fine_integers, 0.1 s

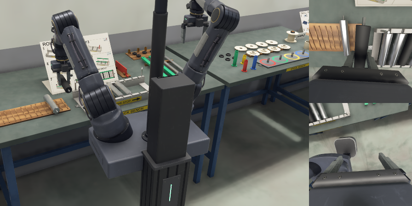R 294 -362 402, 0 0 -100, 0 -100 0, 110. L 537 238 145, 0 0 -100, 4 -100 0, 35. Base. Camera -1126 573 981, 77 -40 -49, -43 -90 6
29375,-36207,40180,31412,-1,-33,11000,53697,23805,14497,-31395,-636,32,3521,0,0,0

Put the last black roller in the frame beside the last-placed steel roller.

29358,-36237,40173,31418,0,-13,11000,54043,18372,15108,-31422,-621,43,2618,0,0,-1
